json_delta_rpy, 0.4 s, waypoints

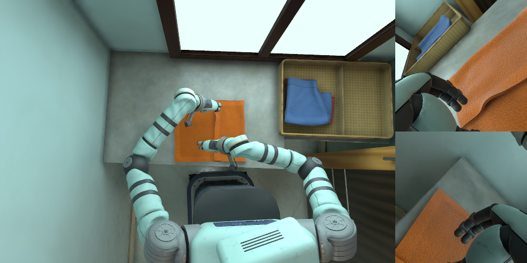R 345 85 802, 0 1 -100, 23 97 1, 40, tips 13 12 105, 18 64 106, 3 64 106. L 502 74 805, 0 2 -100, -10 100 2, 38, tips 12 -15 105, 18 -65 105, 4 -65 105. Base. Camera 280 139 1989, 11 -1 -99, -5 -100 0

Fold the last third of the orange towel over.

{"right": {"position": {"x": -2.2, "y": 52.6, "z": 1.8}, "rotation": {"roll": -0.1, "pitch": -0.1, "yaw": -3.3}, "grip": 0.43, "thumb": {"thumb_x": 0.3, "thumb_y": 4.0, "thumb_z": -0.2}, "index": {"index_x": 0.0, "index_y": -0.6, "index_z": -0.4}, "middle": {"middle_x": 0.0, "middle_y": -0.8, "middle_z": -0.5}}, "left": {"position": {"x": 8.2, "y": 52.7, "z": 1.7}, "rotation": {"roll": -0.6, "pitch": 0.1, "yaw": 4.2}, "grip": 0.38, "thumb": {"thumb_x": 0.6, "thumb_y": -1.1, "thumb_z": -0.7}, "index": {"index_x": -0.5, "index_y": 2.3, "index_z": -0.4}, "middle": {"middle_x": 0.0, "middle_y": 1.0, "middle_z": -0.5}}, "base": {"forward": 0.0, "left": -0.2, "turn_left": 0.0}}
